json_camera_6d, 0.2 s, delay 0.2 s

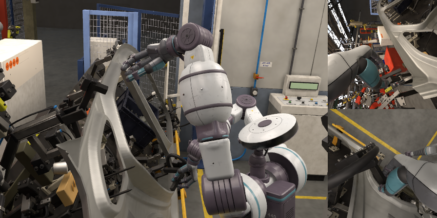R 70 399 1966, -78 55 29, 62 68 39, 16, tips 18 36 153, 30 73 155, 6 72 154. L -110 -115 1165, -84 53 4, 21 40 -89, 50, tips 22 -23 153, 30 -93 154, 6 -93 155. Camera 2211, 5 -94 -35
{"right": {"position": [0.070, 0.399, 1.966], "rotation": [-0.016, -0.482, 0.876, 0.620, 0.683, 0.387], "gripper": 0.016, "thumb": [0.018, 0.036, 0.153], "index": [0.030, 0.073, 0.155], "middle": [0.006, 0.072, 0.154]}, "left": {"position": [-0.110, -0.115, 1.165], "rotation": [0.494, 0.743, 0.451, 0.210, 0.402, -0.891], "gripper": 0.050, "thumb": [0.022, -0.023, 0.153], "index": [0.030, -0.093, 0.154], "middle": [0.006, -0.093, 0.155]}}

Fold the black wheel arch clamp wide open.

{"right": {"position": [0.123, 0.353, 2.005], "rotation": [-0.201, -0.403, 0.893, 0.621, 0.652, 0.434], "gripper": 0.001, "thumb": [0.025, 0.066, 0.142], "index": [0.029, 0.052, 0.146], "middle": [0.006, 0.062, 0.149]}, "left": {"position": [-0.105, -0.117, 1.166], "rotation": [0.492, 0.745, 0.451, 0.211, 0.400, -0.892], "gripper": 0.050, "thumb": [0.022, -0.022, 0.153], "index": [0.030, -0.093, 0.154], "middle": [0.006, -0.094, 0.154]}}
